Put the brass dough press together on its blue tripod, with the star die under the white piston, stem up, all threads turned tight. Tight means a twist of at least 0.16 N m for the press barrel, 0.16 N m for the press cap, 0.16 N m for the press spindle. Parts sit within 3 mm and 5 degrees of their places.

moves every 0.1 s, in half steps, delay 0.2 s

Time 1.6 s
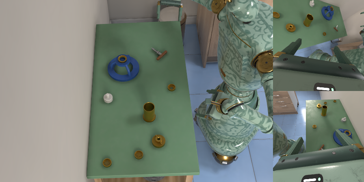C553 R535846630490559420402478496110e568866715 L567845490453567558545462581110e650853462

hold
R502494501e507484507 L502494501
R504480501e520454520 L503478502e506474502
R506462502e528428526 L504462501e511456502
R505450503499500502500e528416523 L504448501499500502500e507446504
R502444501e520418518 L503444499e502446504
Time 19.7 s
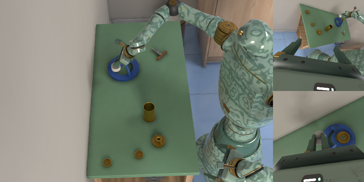C553 R461880590440578517527500596017e545821632 L564825410450567554539462584110e650829390

R523504563501522503500
R513516535
R504522512502504501500
R501514503
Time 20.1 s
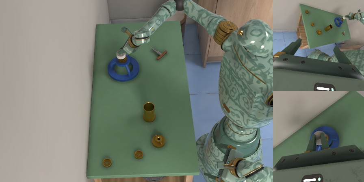C553 R467879606442577527543500590016e552823639 L564825410450567554539462584110e650829390

hold
hold
R501498498
hold
hold
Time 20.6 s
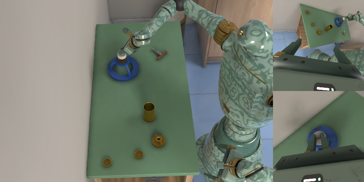C553 R467882607442577528543499590016e551823638 L564825410450567554539462584110e650829390

hold
R502502501
R502506501
R501508498
R501508498
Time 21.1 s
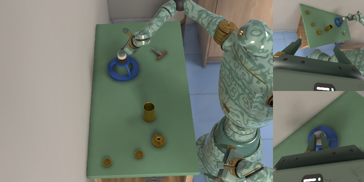C553 R467882607442577528543499590016e551823638 L564825410450567554539462584110e650829390

R502508501
R502508501
hold
hold
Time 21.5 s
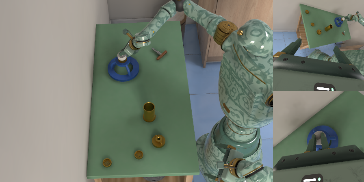C553 R467884606442577528543499590016e551824638 L564825410450567554539462584110e650829390

hold
hold
R500500500500500500515
hold
hold
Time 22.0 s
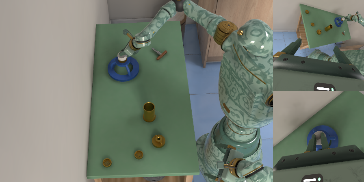C553 R467884606442577528543499590030e551824638 L564825410450567554539462584110e650829390

R502498501
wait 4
R500480500
R502460497502496497504
R512450479513476484500
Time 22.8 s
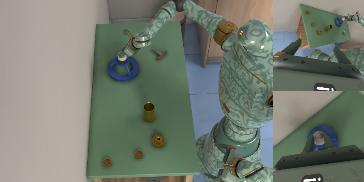C553 R467884606442577528543499590031e551824638 L564825410450567554539462584110e650829390

R521454457526454472507e487472487 Le500500500
R531472432533438464500e473470472
R537494414535428461507e465472465
R544508404536422459500e461474458
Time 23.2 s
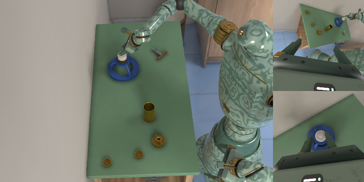C553 R470874600448581525520483597043e549819636 L564825410449567554539462584110e650829390

R545512403532420462507e461472450 Le503498499
R546514401527418463500
R546512401524418463508
R546512401521416464500
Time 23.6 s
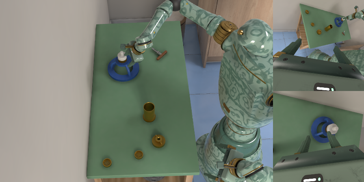C553 R479876578460590520456463582057e541813625 L564825410450567554539462584110e651829390

R547512399518414466507
R545512398514414468500
R544514400511412469507
R544514400507410471500
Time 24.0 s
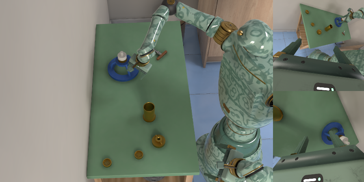C553 R489879556474596513409471531072e533809611 L564825410450567554539462584110e651829390

R544512400503410473507
R544514404501412477500
R539516411498416477500
R530524433496430481500
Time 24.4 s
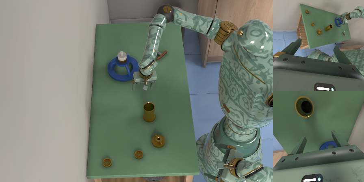C553 R498882537487599506404489473086e529808599 L564825410450567554539462584110e651829390

R519532457494446487500
R510532481496468492500
R506528494497488498503
R502516501
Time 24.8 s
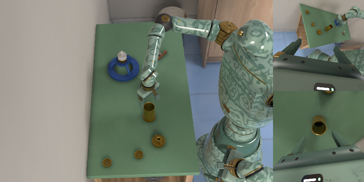C553 R505888521500600501433500426086e526813586 L564825410450567554539462584110e651829390

R499504502500500500500
hold
hold
hold
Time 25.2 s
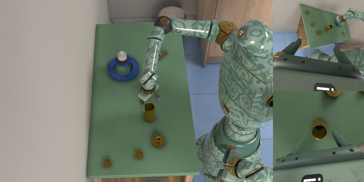C553 R505891521500600500435500424089e526814587 L564825410450567554539462584110e651829390

R501516498
R501536496499500502494
R501548496
R501550496500500500493
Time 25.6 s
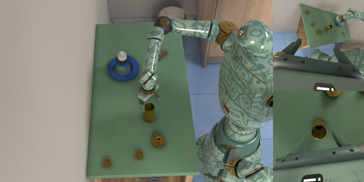C553 R505892520500600500435500424089e526815586 L564825410449567554539462584110e651829390

R501542498
R501532498
R500516500
hold
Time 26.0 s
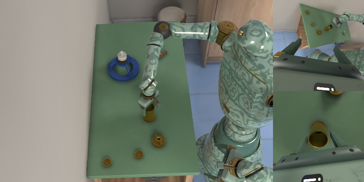C553 R505903519500600500435500424076e525822583 L564825410450567554539462584110e651829390

hold
hold
R502500501500500500473
hold
hold
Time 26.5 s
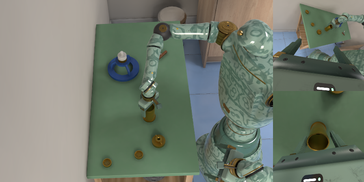C553 R505905519500600500435500424076e525822583 L564825410450567554539462584110e651829390

hold
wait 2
R500478500
R499452504500502500500
R494420513500504500500
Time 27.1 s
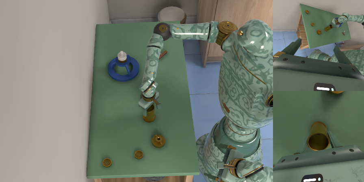C553 R505905519500600500435500424060e525821584 L564825410450567554539462584110e651829390

R490400527500506500500
R481398547500506500500
R471408570500508500500
R464424587500510500500
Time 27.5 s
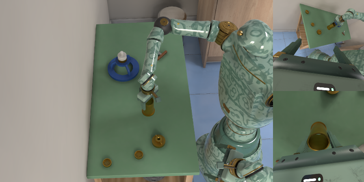C553 R503890522500600500433500426060e526814588 L564825410450567554539462584110e651829390

R461438596500508500500
R458452604503508499500
R456460607503508499500
R453468608500508500500
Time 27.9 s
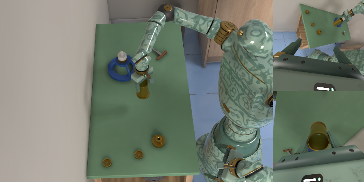C553 R496874540500600499429500430060e531806603 L564825410450567554539462584110e651829390

R452472610500508500500
R454474611502508501500
R454476611502508501500e520492532
R452476610502508501500e517496525
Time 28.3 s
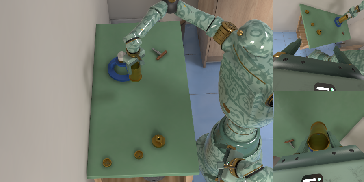C553 R485866566501600500424501435060e538805617 L564825410450567554539462584110e651829390

R452474612502508501500e510508521
R454482611503508499500
R455494605501508498500
R465516582502508501500
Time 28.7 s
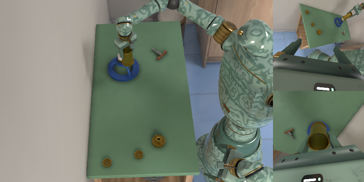C553 R475861590501600500421501439060e540805622 L564825410450567554539462584110e651829390

R475534556502506501500
R489536528
R497528508
R502514501
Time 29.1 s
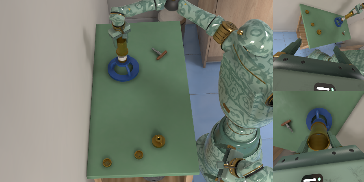C553 R469865605501600501418502443060e539808621 L564825410450567554539462584110e651829390

hold
hold
hold
hold
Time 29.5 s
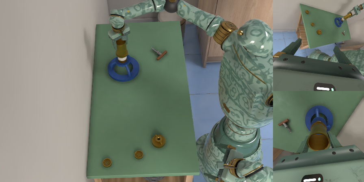C553 R468870606501600501418502443060e538810621 L563825410450567554539462584110e651829390

R501498498
R504500498499502502500
R504502498498502503500
R504504498498500503500
R504506498
R501506498
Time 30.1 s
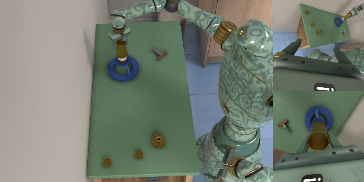C553 R469871606499600500417500444060e539811623 L564825410450567554539462584110e651829390

R501506498
R501508498
R502508501
R502508501
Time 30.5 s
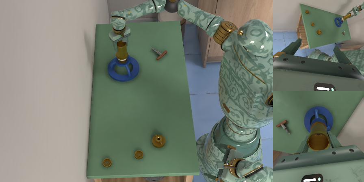C553 R469873606499600500417500444060e539811623 L563825410450567554539462584110e651829390

R502508501
R501508498
R501506498
R503506499
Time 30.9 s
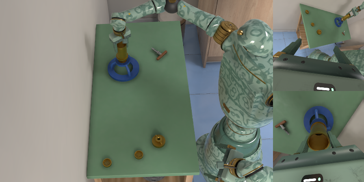C553 R468875606499600500417500444060e539813623 L563825410450567554539462584110e651829390

R502508501
R502508501
R500506500
R501504498
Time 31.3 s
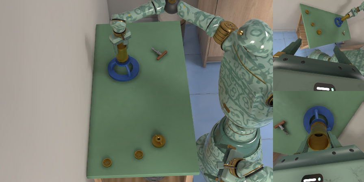C553 R469878606499600500417500444060e539814623 L564825410450567554539462584110e651829390

hold
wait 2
R502496501
hold
hold
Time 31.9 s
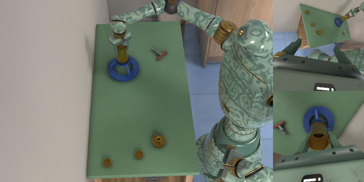C553 R468879606499600500417500444060e539814623 L563825410450567554539462584110e651829390

hold
R502498501
R501500503
R502502501
R503504499
R502506501
R500506500
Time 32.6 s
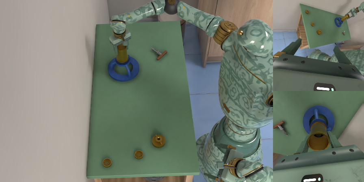C553 R469880606499600500417500444060e539815623 L563825410450567554539462584110e651829390

R500504500
hold
hold
R502498501500548500500
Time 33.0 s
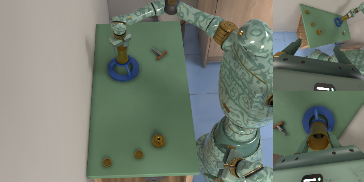C553 R468882606499600500417499444060e538815623 L564825410450567554539462584110e651829390

R502498501500596500500
R502498501500612500500
R502498501500614500500
R502498501500616500500
